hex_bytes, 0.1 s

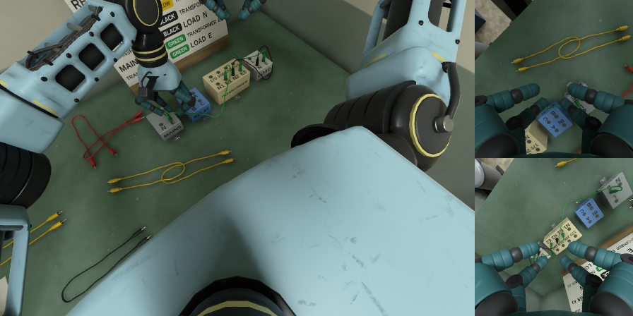R -9 265 465, 1 100 0, -100 1 5, 33, tips 19 -24 109, 19 24 109, -19 17 131, -19 -17 131. L -166 385 285, 0 98 -21, -100 1 2, 32, tips 19 24 109, 19 -24 109, -19 -17 131, -19 17 131. Base. Head -40 68. Camera 596, 0 93 38, 100 0 0

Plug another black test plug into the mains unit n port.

800800800800800800B5780080080080080080080080080080080080089086B8738948B4699B6E800800800800800800800800800800800800800800800800800
